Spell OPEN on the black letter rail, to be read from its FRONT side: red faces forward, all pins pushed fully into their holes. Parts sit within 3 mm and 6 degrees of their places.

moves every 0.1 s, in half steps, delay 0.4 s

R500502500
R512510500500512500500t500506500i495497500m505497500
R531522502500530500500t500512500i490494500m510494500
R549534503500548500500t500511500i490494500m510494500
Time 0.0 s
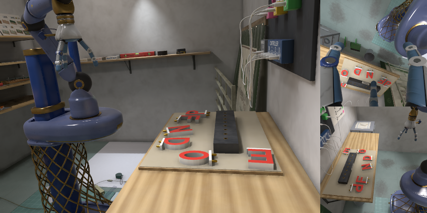C514 R415513485500600500530500595142t500418647i571541647m429541647e359464542

R563542505500560500500t500509499i491495499m509495499
R572548506500568500500t500506500i491495500m509495500
R576552506500570500500t500505500i490495500m510495500
R577554505500570498500t500506500i490495500m509495500
R579554505498570498500t500507500i496498500m504498500
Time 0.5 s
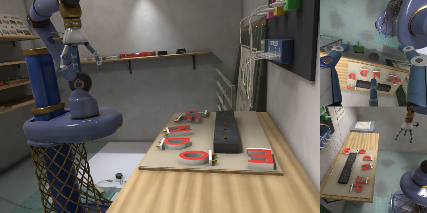C514 R425519486499600500558500581122t500431647i560534647m441534647e369460544

R583556504498570498500t500508500i497498500m504498500
R588558506500570498500t500501500m501499500
R592560505500570498500t500504500i488493499m512493499
R594562505500570498500t500499500i499499500m501499500
R598566507500570498500t500502500i498499500m502499500
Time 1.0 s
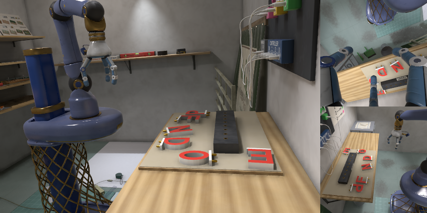C514 R445533487499600500595501531100t500441647i549529647m451529647e396455549

R604570508498570498500t500503500i505503500m495502500e621542515
R608572507498566498500t500503500e617552516
R608572509499562496500e609560511
R608572507499560496500m499501500e600564504
R608572509500556498500e591570501
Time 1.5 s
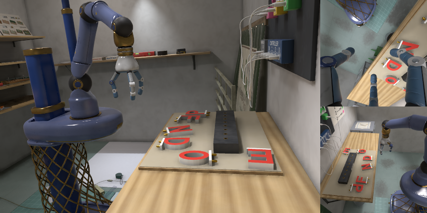C514 R470549488498600500594502467092t500443647i545526647m455526647e429462553

R606572509500548498500e581572499
R600568508499542496500e570572496
R584556506499534496500
R561542506500524498500
R541528504500514498500
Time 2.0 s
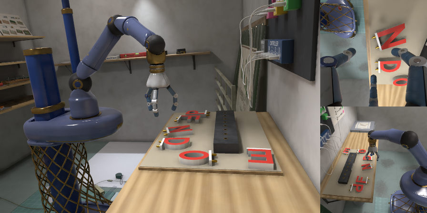C514 R498568490498600500565501424094t500445647i547528646m453527647e455480553

R525518503499508496500
R512510502
R506504499500502498500
R502500500
hold
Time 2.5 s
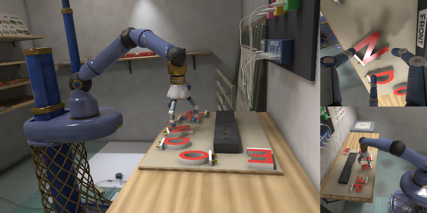C514 R513578491499600500549501413094t500445647i547528646m453527647e465492552

Rt500497500m502499500
Rt500489500m513492500
hold
Rt500491500m512493500
Rt500492500
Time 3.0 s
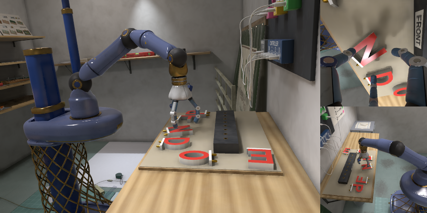C514 R514578491500600500548500412094t500445647i547528646m453527647e465492552

Rt500493500
Rt500493500
Rt500495500
hold
hold
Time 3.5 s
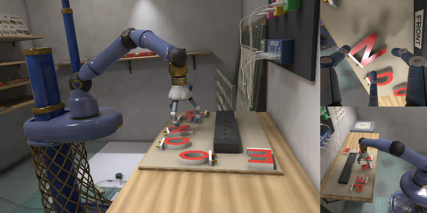C514 R514578491500600500548500412093t500430647i547528646m467519647e465492552

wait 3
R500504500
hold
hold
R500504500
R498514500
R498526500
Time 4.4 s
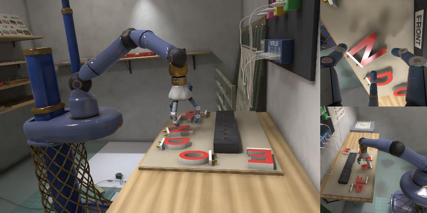C514 R514578491500600500548500412096t500424647i547528646m467519647e465492552

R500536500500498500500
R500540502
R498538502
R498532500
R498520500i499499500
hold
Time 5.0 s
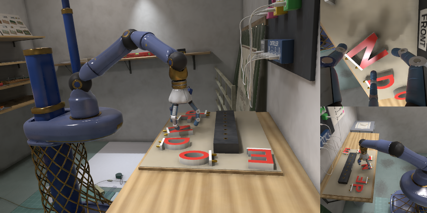C514 R514583491500600500549500413096t500424647i547528646m467519647e466494551

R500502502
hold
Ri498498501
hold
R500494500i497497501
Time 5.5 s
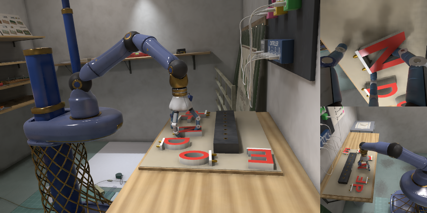C514 R513588491500600500548500413097t500424647i548528646m467519647e467496551

R500482500
R500472500i499499500
R500468500i501501499
R500476500
hold
Ri501501500
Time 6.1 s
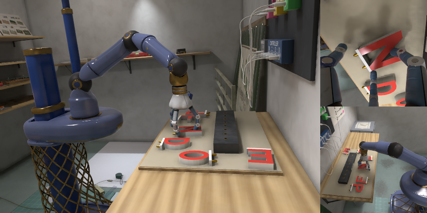C514 R513586491500600500549500413094t500424647i545525647m467519647e467495551

hold
R500500500
R508502497500504500500
R523504493500514500500e515524494
R539510487500522500500e522538487
R546516485500526500500e524546481
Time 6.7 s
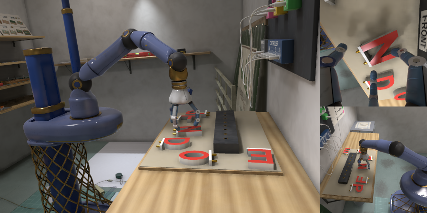C514 R514582491500600500549500413096t500424647i547527647m467519647e465493551

R537526489500522500500
R518536496
R504532499
R500516500500500498500
hold
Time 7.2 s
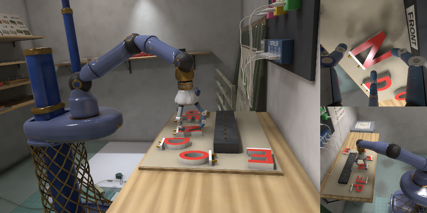C514 R522584488499600500534500406096t500424647i547527647m467519647e470502547

hold
hold
Rt500512500i492495500m510494500
hold
Rt500511500i493496500
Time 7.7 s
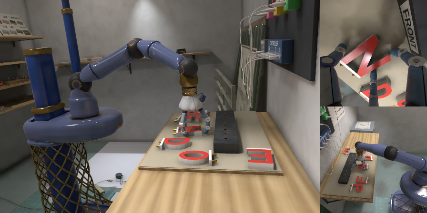C514 R523588488500600500531500405096t500424647i547527647m467519647e471504547

hold
Rt500505499m503498499
Ri497498499m504498499
Ri496498499m506497498
Rt500503500i495497499m507495498
Rt500502501i494496499m507494497
